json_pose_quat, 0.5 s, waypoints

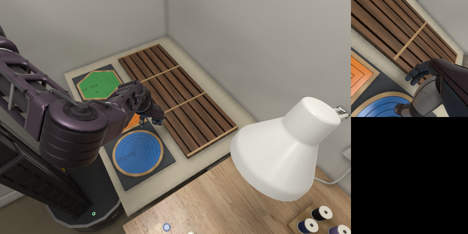R 317 -353 939, -29 9 -95, 92 -25 -31, 44, tips 13 11 104, 20 68 105, 5 68 105, -8 34 55, -18 33 50. Base. Camera 78 -711 1567, 42 40 -82, 68 -73 -1
{"arm": {"position": [0.317, -0.353, 0.939], "rotation": [0.125, -0.787, -0.598, 0.092], "gripper": 0.044, "thumb": [0.013, 0.011, 0.104], "index": [0.020, 0.068, 0.105], "middle": [0.005, 0.068, 0.105], "ring": [-0.008, 0.034, 0.055], "little": [-0.018, 0.033, 0.050]}, "base": [0.000, 0.000, 0.000]}

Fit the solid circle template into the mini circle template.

{"arm": {"position": [0.422, -0.313, 0.979], "rotation": [0.084, -0.791, -0.602, 0.066], "gripper": 0.045, "thumb": [0.013, 0.010, 0.104], "ring": [-0.009, 0.035, 0.054], "little": [-0.017, 0.033, 0.049]}}
